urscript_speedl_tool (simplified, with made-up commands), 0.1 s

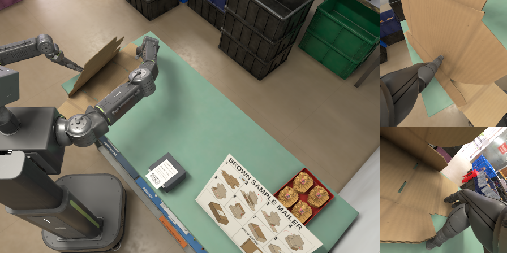R -200 1267 1093, 6 100 -7, -56 9 82, 81, tips 12 -11 103, 17 90 104, 2 100 103, -10 90 102, -23 87 86. L -516 1188 895, -5 83 -55, -68 -43 -59, 24, tips 50 -86 62, 21 -118 85, 4 -129 86, -15 -122 82, -34 -103 72. Base. Camera 2084, 4 88 48, 100 -4 0

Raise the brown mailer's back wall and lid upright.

right: speedl(in_tool([0.000, 0.000, 0.000, 0.00, 0.00, 0.00]), a=5)
right: rq_move(0)
right: set_thumb([0.000, 0.000, 0.000])
right: set_index([0.000, 0.000, 0.000])
right: set_middle([0.001, -0.024, 0.005])
right: set_ring([0.000, 0.000, 0.000])
right: set_little([0.000, 0.000, 0.000])
left: speedl(in_tool([0.005, -0.007, 0.002, -0.14, -0.01, 0.01]), a=5)
left: rq_move(178)
left: set_thumb([-0.023, -0.009, 0.006])
left: set_index([0.000, 0.000, 0.000])
left: set_middle([0.000, 0.000, 0.000])
left: set_ring([0.000, 0.000, 0.000])
left: set_little([0.000, 0.000, 0.000])
set_base([0.000, 0.000, 0.00])
